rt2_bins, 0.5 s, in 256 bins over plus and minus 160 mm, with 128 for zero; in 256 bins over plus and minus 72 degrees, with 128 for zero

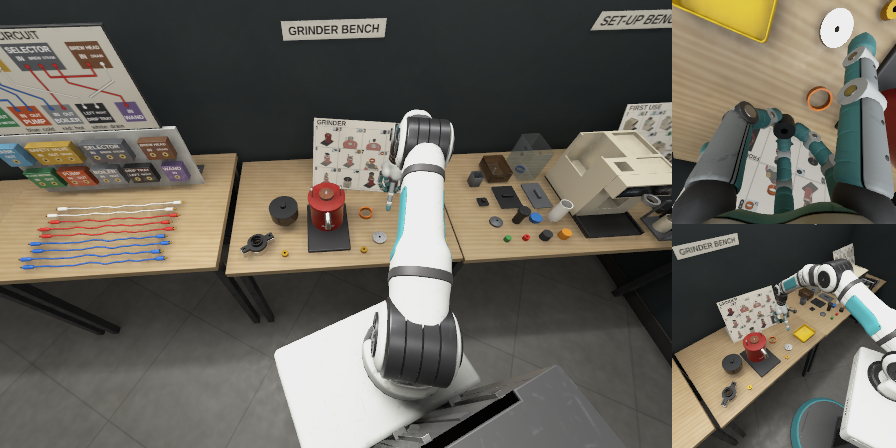R 630 -361 147, -1 1 -100, 80 60 0, 20, tips 0 -18 146, 100 -33 140, 11 15 147, -10 14 146, -100 -32 140. Base. Camera 9 154 1007, 53 -24 -82, -41 -91 0

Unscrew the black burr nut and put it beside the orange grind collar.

0 125 116 41 128 128 79 248 128 128 128 128 128 128 128 128 128 128 128 128 128 128 128 128 128 128
